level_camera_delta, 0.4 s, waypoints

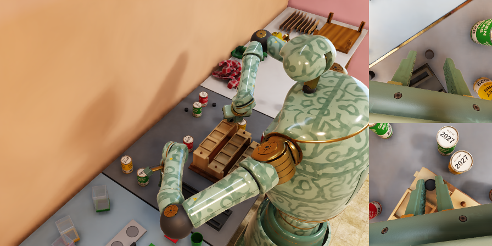R 222 1013 1079, -8 88 48, 99 0 16, 17. L -66 1077 745, -24 97 -4, -17 0 99, 46. Base. Camera 1142, 1 70 72, 100 -2 0

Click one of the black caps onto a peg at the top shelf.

R500512503499500499483 L499501501500500500500
